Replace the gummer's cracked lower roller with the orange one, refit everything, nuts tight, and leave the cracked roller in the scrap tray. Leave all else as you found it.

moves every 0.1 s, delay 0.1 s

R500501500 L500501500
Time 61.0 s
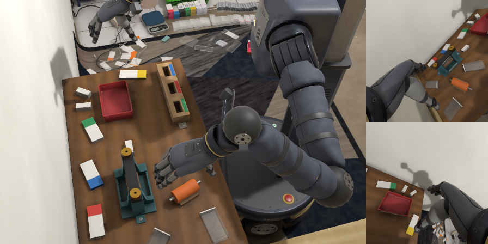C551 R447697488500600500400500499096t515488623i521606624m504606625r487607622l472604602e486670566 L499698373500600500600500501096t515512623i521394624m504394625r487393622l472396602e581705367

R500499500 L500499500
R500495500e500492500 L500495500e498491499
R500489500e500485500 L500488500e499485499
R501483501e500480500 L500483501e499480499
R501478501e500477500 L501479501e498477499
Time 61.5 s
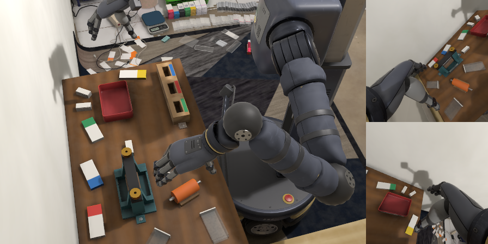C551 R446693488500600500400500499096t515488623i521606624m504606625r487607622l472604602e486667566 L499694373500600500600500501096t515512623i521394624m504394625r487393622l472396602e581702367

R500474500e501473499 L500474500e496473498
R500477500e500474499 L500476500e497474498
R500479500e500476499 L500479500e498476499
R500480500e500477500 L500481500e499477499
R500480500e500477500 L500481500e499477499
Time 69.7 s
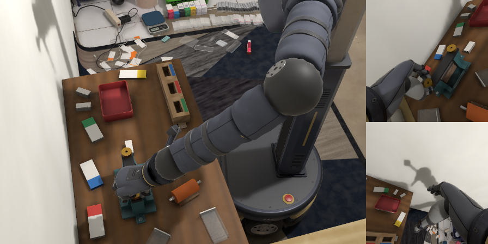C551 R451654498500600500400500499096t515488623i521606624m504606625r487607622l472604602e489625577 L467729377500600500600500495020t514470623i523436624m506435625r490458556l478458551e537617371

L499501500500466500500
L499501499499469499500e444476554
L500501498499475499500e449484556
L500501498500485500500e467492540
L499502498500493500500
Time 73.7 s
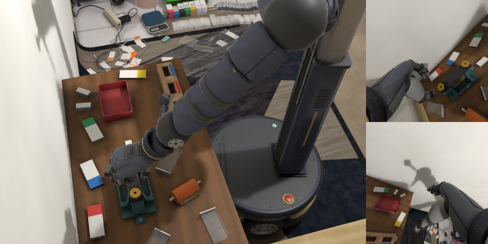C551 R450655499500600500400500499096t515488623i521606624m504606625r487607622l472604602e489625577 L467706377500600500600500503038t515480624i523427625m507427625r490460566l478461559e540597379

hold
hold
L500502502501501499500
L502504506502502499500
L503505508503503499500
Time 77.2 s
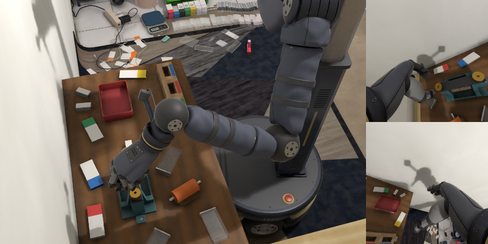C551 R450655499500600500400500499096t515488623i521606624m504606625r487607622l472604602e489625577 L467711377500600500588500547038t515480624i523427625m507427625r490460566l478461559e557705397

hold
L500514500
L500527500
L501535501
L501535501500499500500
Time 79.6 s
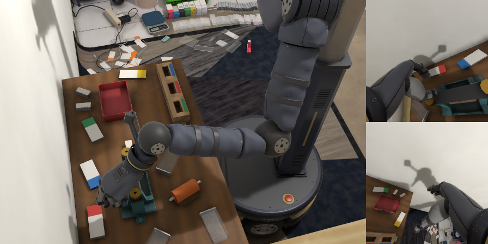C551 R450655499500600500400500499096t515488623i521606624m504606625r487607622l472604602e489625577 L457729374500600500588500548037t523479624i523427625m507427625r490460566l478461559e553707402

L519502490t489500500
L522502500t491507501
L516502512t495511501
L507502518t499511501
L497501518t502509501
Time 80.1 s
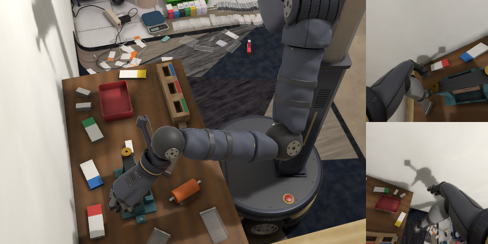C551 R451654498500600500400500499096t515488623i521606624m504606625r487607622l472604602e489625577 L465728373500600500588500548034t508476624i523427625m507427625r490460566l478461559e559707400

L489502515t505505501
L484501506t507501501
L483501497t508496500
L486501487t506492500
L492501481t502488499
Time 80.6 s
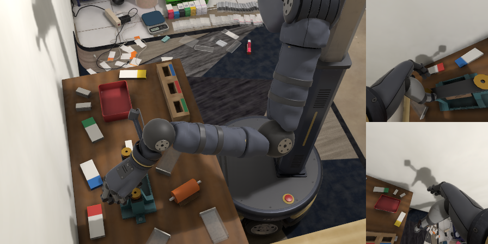C551 R451654499500600500400500499096t515488623i521606624m504606625r487607622l472604602e489625577 L458728377500600500588499548048t518490625i523427625m507427625r490460566l478461559e555707402

L503501481t496487499
L514501484t493489499
R502500498 L521501491t488496499
L522501502t488505501
L515503513t490513502
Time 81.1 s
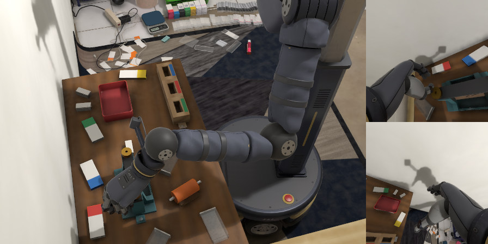C551 R450655498500600500400500499096t515488623i521606624m504606625r487607622l472604602e489625577 L462728370500600500588500548022t517464621i523427625m507427625r490460566l478461559e556706400

R501501503 L506503520t495516503
L504503517t501514502
L506503511t505509502
R499501500 L505502504t505503501
Lt504498500
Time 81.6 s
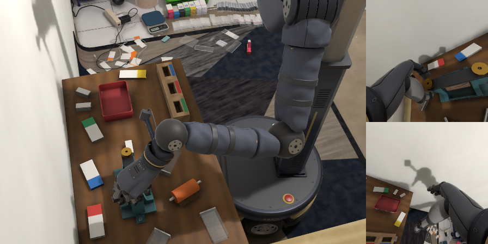C551 R450655499500600500400500499096t515488623i521606624m504606625r487607622l472604602e489625577 L466728377500600500588500548041t511483624i523427625m507427625r490460566l478461559e562709402

L501501499t503496500
hold
hold
hold
hold
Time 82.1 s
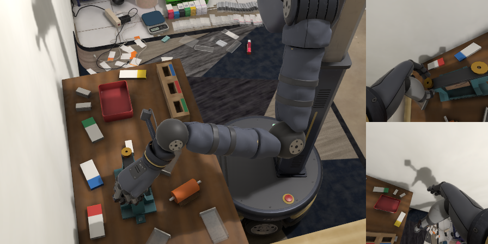C551 R450655499500600500400500499096t515488623i521606624m504606625r487607622l472604602e489625577 L467729377500600500588500548038t514480625i523427625m507427625r490460566l478461559e562709402

L501500500500512500500t500497500i500503501m500502501
L500500500500525500500t501496499i500501500m500501500
L500501500500535500500t500498500i500502500m500502500
L500501500500541500500
L500500500501545500500e496478474
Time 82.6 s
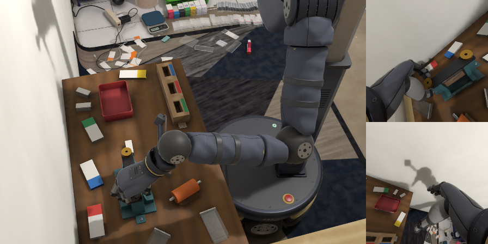C551 R451655499500600500400500499096t515488623i521606624m504606625r487607622l472604602e489625577 L467729377501600499600499501033t515477624i523429625m507429625r490460566l478461559e565701392

L500500500501546500500
L500501500501546501500
L500501500501545501500
L500500500501545500500
L499500500500544500500t500496500i500504500m500504500
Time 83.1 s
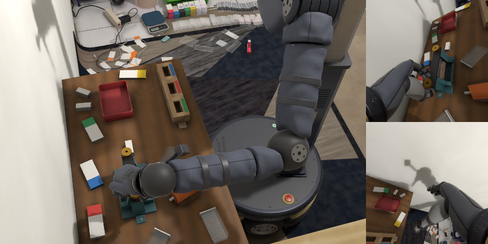C551 R450655499500600500400500499096t515488623i521606624m504606625r487607622l472604602e489625577 L467729377501600500572500431033t515477625i523429625m507429625r490460566l478461559e557692384

L499500499500535501500t500495500
L500501500500523500500t500495500i500505500m500505500
R501501500 L501501500500506500500t500495500i500505500m500505500
L501500500500489500500t500500499i500505500m500505500
L500501500500468500500t500497499i500501500m500501500e529515502
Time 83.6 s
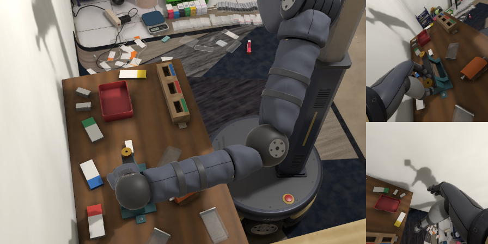C551 R450655499500600500400500499096t515488623i521606624m504606625r487607622l472604602e489625577 L467728377500600500539500408023t515473625i524435626m507435625r490460566l478461559e544686382

L500502500499451500500t501492498i500502499m499502499r500500499l501500499
L501501500499443500500t502486497i499504498m499504498r500500497l501500497
L501501500500442500500t502485496i499505498m499505497e537522515
L500501501500443501500t502487497i499507498m500507497r500500497
L499501501500443500500r500500497l500500498e511526528
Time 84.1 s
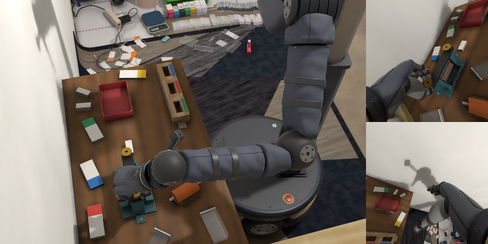C551 R451654499500600500400500499096t515488623i521606624m504606625r487607622l472604602e489625577 L467728377501600500597499477021t515470624i524434625m506434625r490460563l479460557e563696386

L499501500500442500500l500500498
L499501500499442500500r500500497l501499498
L499501500499442500500r500499497l501499498
L499501500499442499500
L499501500499442499500r500499498l500500498
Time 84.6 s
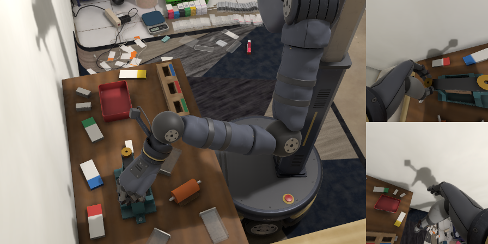C551 R451655499500600500400500499096t515488623i521606624m504606625r487607622l472604602e489625577 L467728377500600501566500575021t516471624i524435625m506435625r490460559l479459553e560709404

L499500500499444499500
L500499500499453499500
L500498500500464499500t500487496m500505498r499499499l500499499
L500497500500480499500
L500496500
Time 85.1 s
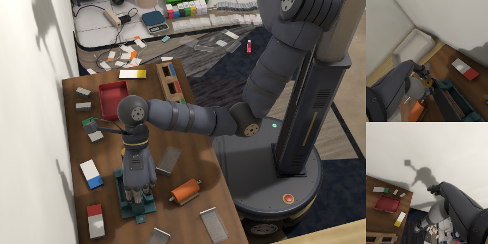C551 R450655499500600500400500499096t515488623i521606624m504606625r487607622l472604602e489625577 L467728377500600501487499599021t515472624i524435625m506436625r490459557l479459552e538711420

Lr500499499l500499499
L500496500
hold
hold
L500499500499504500500t501490498i499504499m500504499
L501502500500510500500t500497500i500501500m500501500
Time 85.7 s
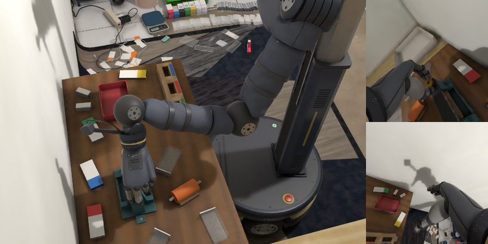C551 R450655499500600500400500499096t515488623i521606624m504606625r487607622l472604602e489625577 L467728377500600500486500599021t515472624i524436625m506435625r490458556l478458551e536710421

L501502500500527500500t500501500i500499500m500499500
L501502500500543500500t500502500i500498500m500498500e538505476
L501502500501551500500t500503500i500496500m500496500
L501502500501552500500t500503500i500496500m500496500
L501502500501552500500
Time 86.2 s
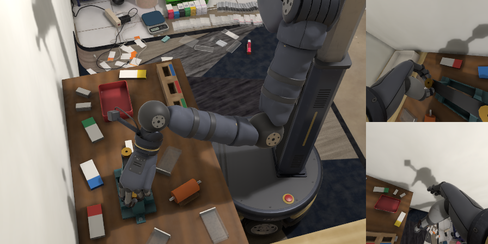C551 R451655499500600500400500499096t515488623i521606624m504606625r487607622l472604602e489625577 L467728377501600500551500586028t515475625i524432625m506432625r490458556l478458551e551712412

L500503501501552500500r500501502l500502502
L500502501501552500500i500499500m500499500r500501504l500501503
L501502501501552500500l501502506
L501502500501552501500r500501506
L501502500502552501500l500500503
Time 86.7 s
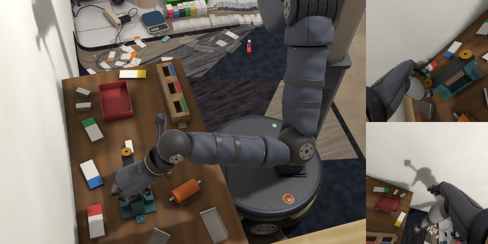C551 R451655499500600500400500499096t515488623i521606624m504606625r487607622l472604602e489625577 L467728377501600499600499506032t515477625i524430625m506430625r490459560l478460555e565702393

L501502500502552500500r500501505l500500502e481475477
L500501500501552500500r500500502l500500502
L500501500501552500500r500500502
L500501499501550500500t500494499i500504500m500504500l501501502
L500501500501539500500m500505500
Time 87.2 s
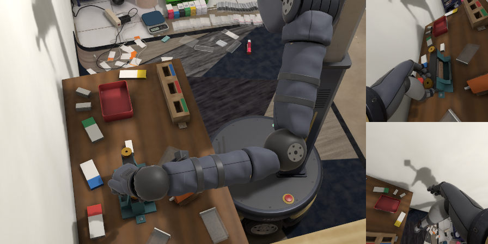C551 R450655499500600500400500499096t515488623i521606624m504606625r487607622l472604602e489625577 L467728377500600499561499421032t515477625i524430625m506430625r490460566l478460559e554689382

L500500500500524500500t500494500i500504500m500505500
L501500500500506500500t500501500i500505500m500505500
L500501500500488500500m500501500
L500502500500467500500t500499500i499500500
L501501500499451500500t500492499i499500500m500503499r500500499l500500499e544519502
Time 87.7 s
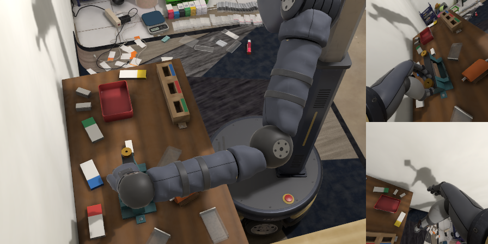C551 R450655499500600500400500499096t515488623i521606624m504606625r487607622l472604602e489625577 L466728377501600500548500412024t515475625i524436626m507435626r490460566l479461560e546685381

L501501500500445500500t500488498i499503499m500505498r500500497l500500497
L500501500500445500500t501487496i499506498m499507497
L500501500500446500500i499507498m499508497r500500497l501500497e525520517
L500501500500445501500r500500497l501499497
L500501500499444500500r500500497e499527530
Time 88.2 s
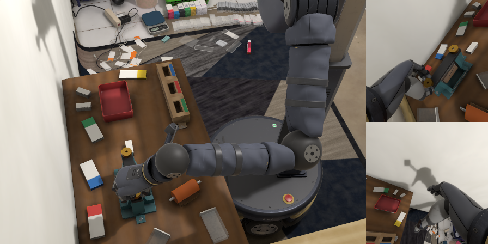C551 R450655499500600500400500499096t515488623i521606624m504606625r487607622l472604602e489625577 L467728377501600500600499495021t515471624i524435625m506435625r490460563l479461556e566696386

L500501500499443500500t501488497r500500497l500500498
L500501500500442500500r500500497l500500498
L500501499500442499500
L499501499499443499500
L500501500499443499500t500488497m500506498r500499498l500499498
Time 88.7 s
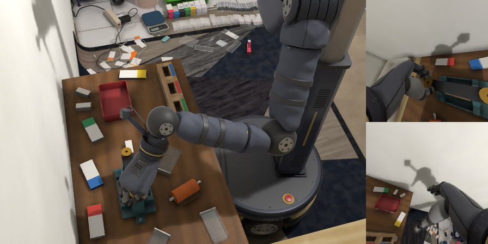C551 R450655499500600500400500499096t515488623i521606624m504606625r487607622l472604602e489625577 L467728377500600501543500590021t516472624i524436625m506436625r490460559l479460553e552711409

L500499500499451499500
L500498500499462499500
L500497500500477499500r499499499l500499499
L501496500
L501496499
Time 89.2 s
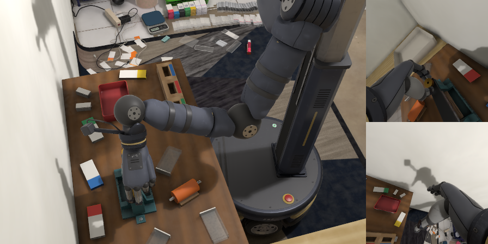C551 R450655499500600500400500499096t515488623i521606624m504606625r487607622l472604602e489625577 L466728377500600501485499599021t515472624i524435625m506436626r490459557l478459551e537710419

Lt500488497r500498499
L501496500
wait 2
L501500500499504501500t500492498i500504499m500504498
L501502500499511501500t500499500i500501500m500501500
L501502500500527500500t500501500i500498500m500498500e524502483
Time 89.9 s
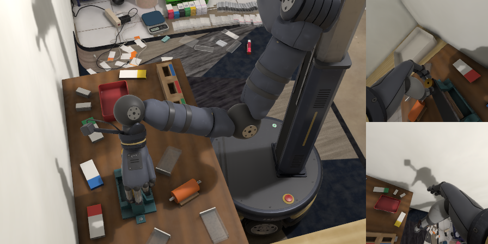C551 R450655499500600500400500499096t515488623i521606624m504606625r487607622l472604602e489625577 L466728377500600500488500599021t515472624i524436625m506436625r490457556l478458551e537710418

L500502500501543499500t500502500i500497500m500497500
L501502500501550500500t500503500i500496500m500496500
L501502500501552500500t500503500i500496500m500496500
L501502501500552500500t500503500m500497500e539487464
L501502501501552501500t500501500m500498500r500501502l500501501
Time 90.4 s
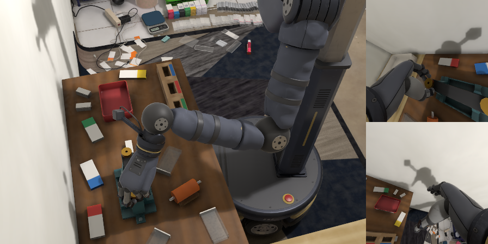C551 R451655499500600500400500499096t515488623i521606624m504606625r487607622l472604602e489625577 L467728377501600500559500581030t516476625i524431625m506432626r490457556l478458551e556710406

L500502501501552501500i500499500r500502506l500502505
L500502500501552500500r500501505l500501504
L501502500501552500500r500501503l501501506e504472468
L501501499502552500500r500502504
L500501499502552500500t499500500l501501504e480477480
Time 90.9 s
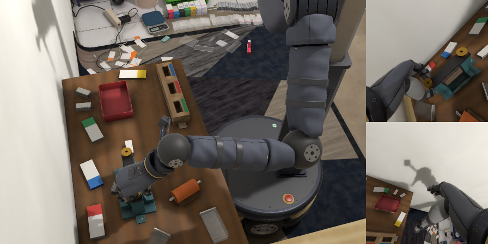C551 R451655499500600500400500499096t515488623i521606624m504606625r487607622l472604602e489625577 L467728377501600499600499496033t516477625i524430625m506430626r490459561l478460555e567697387

L500501500501552501500l500500502
L500501500501552501500r500500502
L500501499501550500500t500495500i500504500m500505500r500499502
L500501500501539500500t500494500i500505500m500506500
L500500500500524500500t500494500i500505500m500506500
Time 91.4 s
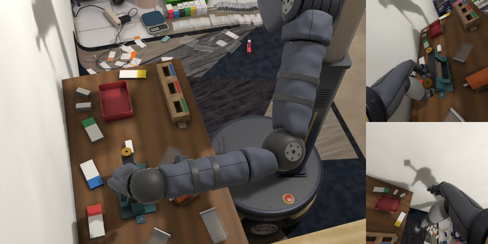C551 R451655499500600500400500499096t515488623i521606624m504606625r487607622l472604602e489625577 L467728377500600500553500415031t515476625i524430625m506431626r490461565l478461559e550686380

L500500500500506500500t500494500i500505500m500506500
L500500500500488500500t500500499i500505500m501501499
L501501500500467500500t500496499i500501500m500503499
L501502500499451500500t501491498i499502499m500505498r500500499l501500499e545515500
L501501500499445500500t502486496i499504498m500507497r500500497l501500497
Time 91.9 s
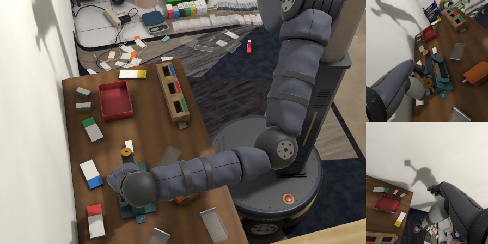C551 R450655499500600500400500499096t515488623i521606624m504606625r487607622l472604602e489625577 L467728377501600500556500417023t515473625i524436626m506435626r490460566l478461559e551686380

L500501500500445500500t502485496i499506498m500508497e537517509
L500501500500445501500r500500497
L500501500500445501500t502487497r500500497l500500498e514524521
L500501501499444500500r500500497l500500498
L500501500499443500500r500500497l500499498
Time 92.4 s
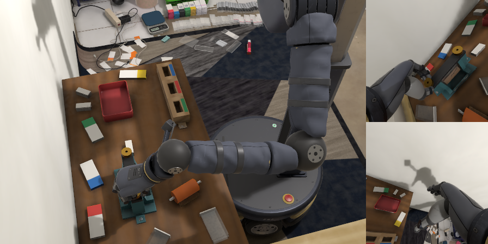C551 R451655499500600500400500499096t515488623i521606624m504606625r487607622l472604602e489626577 L467728377500600501599499515021t515471624i524435625m506435626r490460562l479460556e567700390

L499501500499442500500r500500497l501499498
L500501500500442500500
L500501500499442499500r500499498l500499498
L499501500499443499500
L499500500499451499500
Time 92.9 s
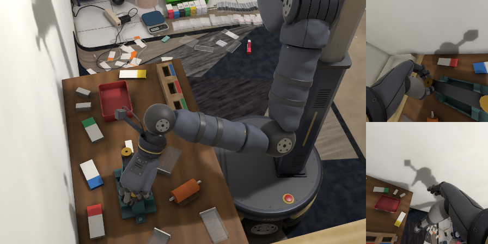C551 R451655499500600500400500499096t515488623i521606624m504606625r487607622l472604602e489625577 L467728377500600501543500590021t516472625i524435625m506436626r491460558l479459553e553709406

L500498500500462499500t500486496r499499499l500499499
L500497500500477499500
L500496500
Lr500499499
hold
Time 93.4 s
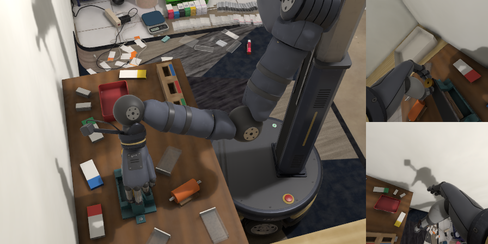C551 R450655499500600500400500499096t515488623i521606624m504606625r487607622l472604602e489625577 L467728377501600500485500599021t515472625i524436625m506436626r490459557l478458551e538709415

hold
L500499500500504501500t501488497i499505499m500506498r500499499
L501502500500511501500t500495499i500502500m500503499
L501502500500527500500t500501500i500499500m500499500r500501500
L500502500500543500500t500502500i500498500m500498500r500501501e538500474
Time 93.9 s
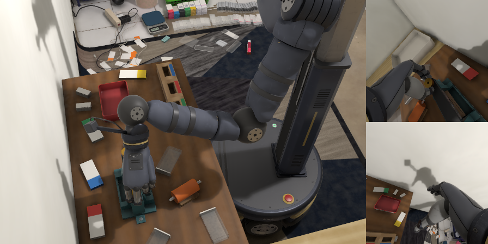C551 R450655499500600500400500499096t515488623i521606624m504606625r487607622l472604602e489625577 L467728377500600500506500600023t516473625i524435626m506435626r490458556l478458551e543710413

L500502500500550500500t500503500i500497500m500497500
L501502500500552500500t500503500i500496500m500496500
L501502500501552500500t499504500i500496500m500495500r500500503l500502502
L501502501501552500500t499502499m500497499r500501504l500501503
L501502501501552500500l501502505
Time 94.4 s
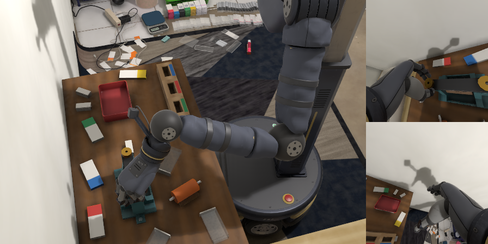C551 R451655499500600500400500499096t515488623i521606624m504606625r487607622l472604602e489625577 L467728377501600499580500560032t516477625i524430626m506430626r490459558l478459552e561706399

L501502501501552500500r500501506l500501503
L500501500502552501500t500499500l500500503
L500501499502552500500r500500504l500500502e492473475
L500502499501552500500
L500502500501552500500l500500501
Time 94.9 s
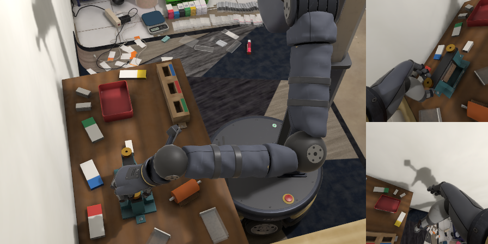C551 R451655499500600500400500499096t515488623i521606624m504606625r487607622l472604602e489625577 L467728377501600499595499467032t515477624i524430626m506429625r490460565l478460558e566692382

L500501500501552500500l500500501
L500500500501550501500t500496500i499505500m500504500l501501502
L500500500501539501500i499506500m500505500
L500501500501524500500t500496500i500506500m500505500
L501501500500506500500t500496500i500506500m500505500
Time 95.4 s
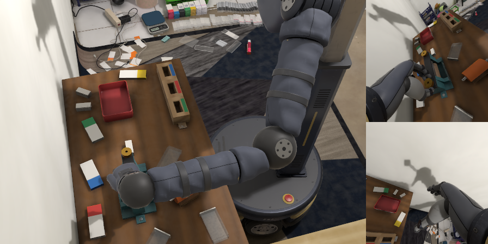C551 R450655499500600500400500499096t515488623i521606624m504606625r487607622l472604602e489625577 L467728377500600500538500408025t515474624i523434626m506433625r490460566l479461560e547683379

L501501500500488500500t499501500i500501500m500505500
L501501500500467499500t500499499i500502499m500501499
L501502499499451499500t501493498i499504498m500502498r500500499l500500499e544513498
L501501499499446500500t502488497i499506498m500504498r500500497l500500497
L500501500500447501500t502487497i499508498m499507498
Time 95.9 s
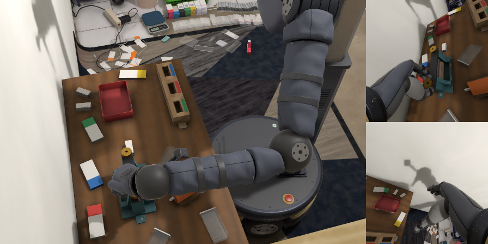C551 R450655499500600500400500499096t515488623i521606624m504606625r487607622l472604602e489625577 L467728377501600500578499437022t515472624i524436625m507435625r490460565l479461559e556686379

L500501500500447501500r500500497l501500497e527515511
L500501500499447500500r500500497l501499497
L500501500499446500500e502526524
L500501500499444500500r500500497l500500498
L500501500499443500500r500500497l500500498
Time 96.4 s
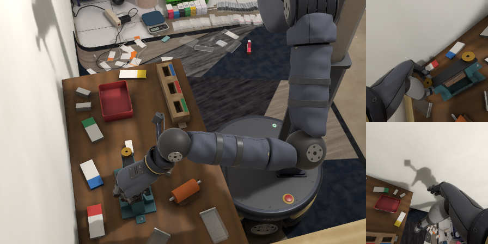C551 R451655499500600500400500499096t515488623i521606624m504606625r487607622l472604602e489625577 L467728377501600500595499532021t516472624i524436626m506435625r490460561l479460555e568696386

L500501499499442500500
L500501499499442500500
L500501500499442500500t500488497r499499498l500499499
L500500500499449499500
L500499500500460499500
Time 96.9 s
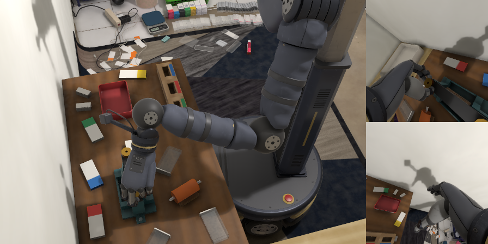C551 R450655499500600500400500499096t515488623i521606624m504606625r487607622l472604602e489625577 L467728377500600500516500599021t516472624i524437625m506436625r490460557l479460552e550708406

L500497500500475500500r500498499l500499499
L501497500499490500500
L501498500
L500499500500500500500
hold
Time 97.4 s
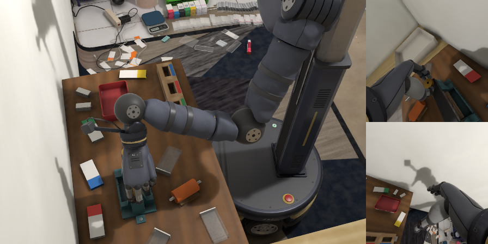C551 R451655499500600500400500499096t515488623i521606624m504606625r487607622l472604602e489625577 L467727377500600500485500599021t516472624i524437625m506436625r490458556l478458551e539708413

hold
L501499499
L507492497500503500500
L515487494500506500500
L531496487500511500500e534504482
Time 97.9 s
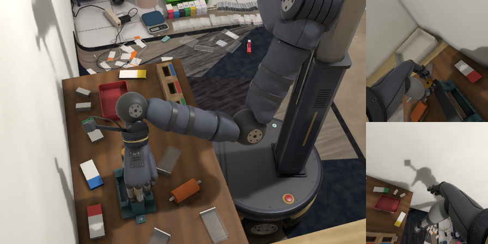C551 R450655499500600500400500499096t515488623i521606624m504606625r487607622l472604602e489625577 L470723376500600500490500599021t516472624i524437625m506436625r490458556l478458551e541708410

L545510481501516500500e557506480
L550518479500518500500e567505484
L549522480500517500500e568501490
L543532483500515500500
L534540485500513500500
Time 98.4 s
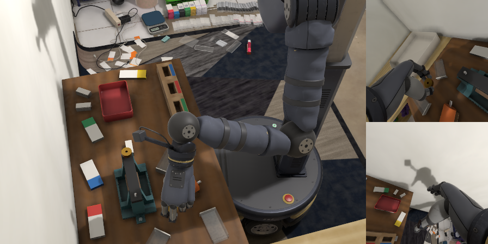C551 R451655499500600500400500499096t515488623i521606624m504606625r487607622l472604602e489625577 L494733365500600500520500598021t516472624i524437625m506436625r490458556l478458551e576710404

L523543491500509500500
L512541495500504500500
L504530499
L501517500
L500507501
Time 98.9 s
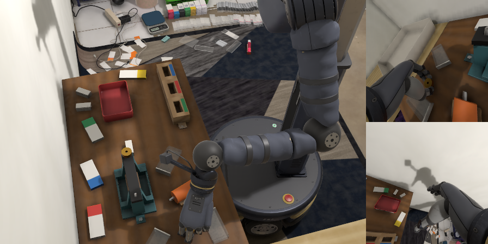C551 R450655499500600500400500499096t515488623i521606624m504606625r487607622l472604602e489625577 L501751363500600501528499596021t516472624i524437625m506436625r490458556l478458551e586710408

hold
hold
hold
Lt500491498i499506498m501504498
Lt500497499i499502499m500501499
L500501500t500501500i500499500m500499500
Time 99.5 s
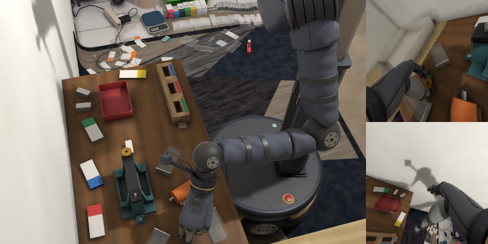C551 R450655499500600500400500499096t515488623i521606624m504606625r487607622l472604602e489625577 L501751363500600501528499596021t515473624i524437625m506436625r490458556l478458551e586710409

Lt500502500i500498500m499498500
Lt500503500i500497500m500497500
Lt500503500i500496500m500496500
Lt500502500i500495500r500501501l500501501
Li500497500r500503503l500501504
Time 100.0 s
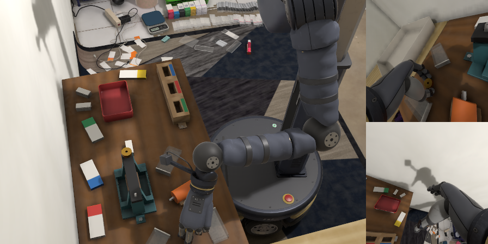C551 R451655499500600500400500499096t515488623i521606624m504606625r487607622l472604602e489625577 L501751363500600500528500596030t515477624i524431625m506431625r490458556l478459551e586710409

L500499500500501500500t500503500i500496500m500496500r500502506l500501503
L500488500l501501505
L498476501500503500500r500500503l501501504e501494489
L493464507500509500500r500500502l501501504e501490482
L489458513500517500500r500500502
